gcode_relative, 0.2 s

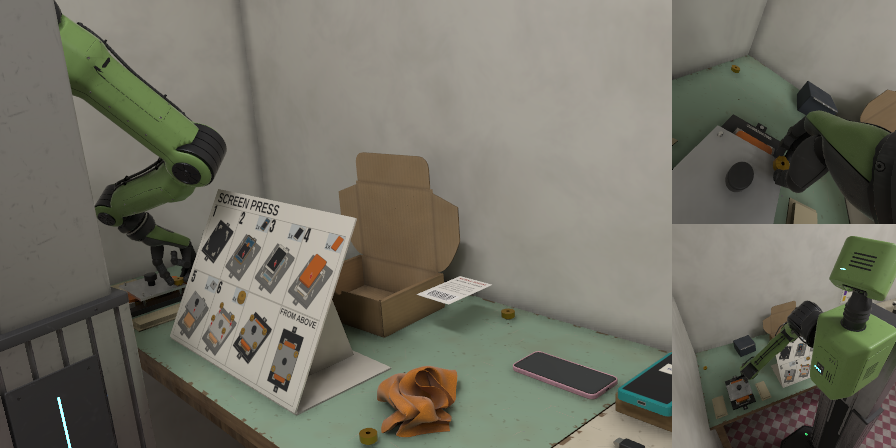R 217 -463 51, 0 -2 -100, -24 -97 2, 17, tips 14 31 124, 24 63 125, 6 64 125, -10 43 56. Base. Camera -1056 348 528, 67 -70 -26, -74 -67 -10

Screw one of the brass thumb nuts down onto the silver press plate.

G91 G1 X0.2 Y0.8 Z-0.2 A1.1 B-0.4 C6.4 S3.3
M100 (thumb) -3.1 -12.0 3.8
M100 (index) 1.1 4.6 1.2
M100 (middle) 0.1 4.6 2.0
